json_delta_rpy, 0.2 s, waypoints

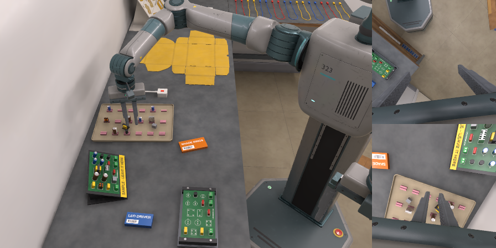R 497 -600 117, 0 1 -100, 81 -58 -1, 24. L 559 225 362, 0 0 -100, 0 100 0, 128. Base. Camera 1044 204 992, -53 -50 -68, -69 73 1

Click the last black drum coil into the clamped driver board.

{"right": {"position": {"x": -5.8, "y": -55.0, "z": -58.0}, "rotation": {"roll": -0.3, "pitch": -0.3, "yaw": -10.0}}, "left": {"position": {"x": 0.1, "y": 0.8, "z": -0.4}}, "base": {"forward": 0.6, "left": 0.6, "turn_left": 0.0}}
